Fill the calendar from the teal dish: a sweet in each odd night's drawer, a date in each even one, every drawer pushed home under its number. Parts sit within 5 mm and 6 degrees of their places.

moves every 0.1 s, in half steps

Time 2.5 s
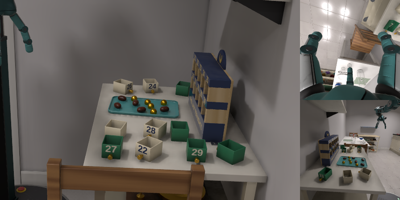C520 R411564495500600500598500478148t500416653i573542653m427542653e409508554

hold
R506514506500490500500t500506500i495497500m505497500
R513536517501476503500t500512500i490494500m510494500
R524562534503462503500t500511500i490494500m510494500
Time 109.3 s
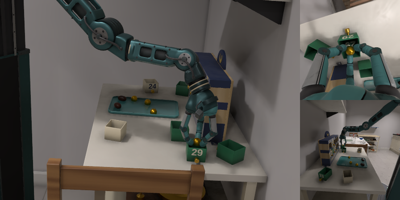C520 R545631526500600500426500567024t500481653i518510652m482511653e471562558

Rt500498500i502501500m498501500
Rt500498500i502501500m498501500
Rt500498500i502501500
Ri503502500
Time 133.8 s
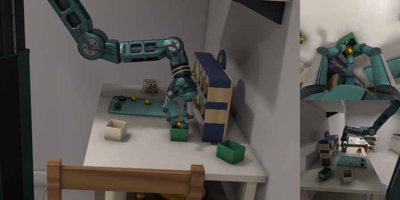C520 R534631557500600500448500586024t500479653i516509652m481511652e459574576

Rt500498500i502501500
Rm499500500
R500498500t500498500i502501500m499501500
R500488500t500493500i508505501m494503500
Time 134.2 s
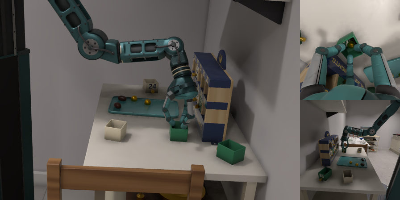C520 R534630557500600500448500586029t500476653i518511652m480512653e459574576

R500480500t500487500i513507501m489506500
R496480501t500484500i516509501m486508500
R494486500t500483500i516509500m484509500
R489492501t500484500i515509500m485509500
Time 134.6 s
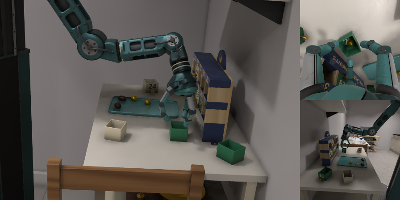C520 R533627557500600500448500586069t500456653i536521653m463521653e458575576

R489494501
R487494500
R487494500500498500500
R487494500
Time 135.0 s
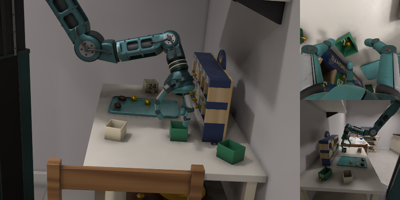C520 R531625558500600500448500585085t500449653i544525653m456525653e456576576

R489494501
R489494501
R489494501
R492496499
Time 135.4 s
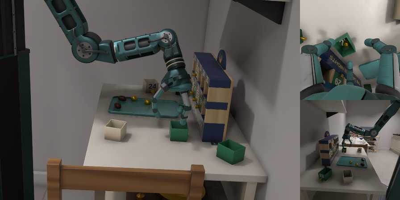C520 R528624558500600500448500585085t500449653i544525653m456526653e454577576

R496498501
hold
hold
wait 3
R496518499500502500500
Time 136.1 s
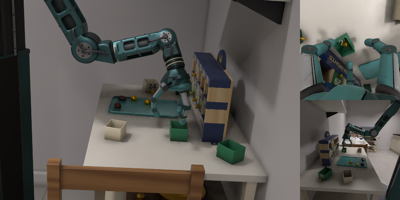C520 R528624558500600500448500585085t500449653i544525653m456526653e454578576

R494536498500504500500
R494544500
R498538499500502500500
R500528500
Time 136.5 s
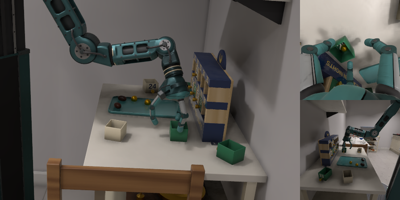C520 R527632558500600500449500586085t500449653i544525653m456526653e452578576

R500516500
R500506500
R500502500
hold
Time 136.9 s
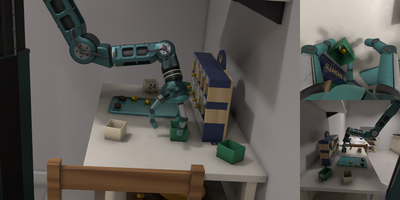C520 R527634558500600500450500586085t500449653i544525653m456526653e452578576

hold
Rt500503500i498499500m502499500
Rt500508500i493496500m507496500
Rt500502500i498499500m502499500
Rt500506499i491495499m509495499
Rt500511498i486492497m514492497
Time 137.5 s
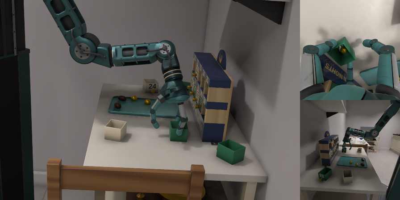C520 R527634558500600500450500586075t500453653i539523653m460523653e452578576

Rt500515497i483490495m518490495
R500498500i488493497m516491496
R500486500t500517497i492495498m519489496
R500474500500496500500m519489495
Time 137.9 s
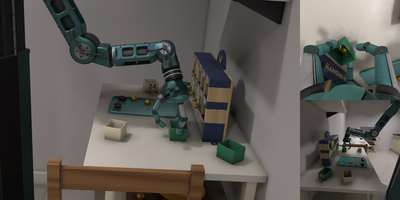C520 R527633558500600500450500586059t500456652i522513648m462522652e452578576

R503476497498480499500t500516497i498499500
R503488492500460500500t500513497i502501501m517490496
R504498489500446500500t500511498i505503502m514492497
R506500487501442498500t500509499i506504502m512493498
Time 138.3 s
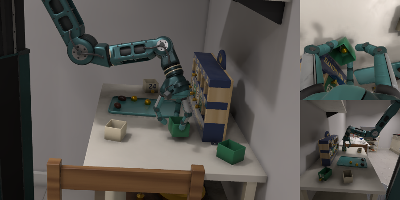C520 R528630556500600500430500572060t500456652i522513649m461522652e450579575

R506502489501444498500t500508499i506503502m511493498
R505500491501450498500i503502501
R503502492498464499500t500511498i499499499m514492497
R502502494499476497500t500513497i496498498m516491496
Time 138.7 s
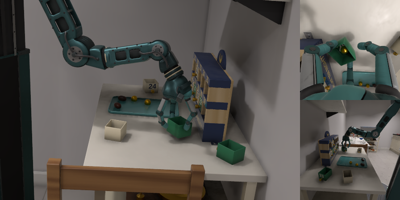C520 R529630554501600500410501544063t500455653i527515651m461522652e448580573

R501502498500488500500t500514497i496497498m517490496
hold
Rt500513497
Rt500512498i500500501m516491497
hold
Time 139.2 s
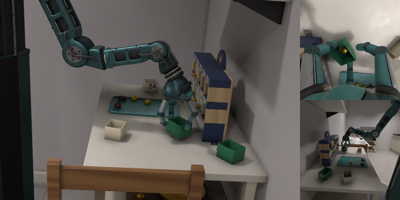C520 R529631554501600500408501539060t500456652i523513649m461522652e448580572

R500500500500498500500t500511498i502501501m515492497
Rt500510498m514492497
Ri503502500m513493497
R500502500t500509499i503502501
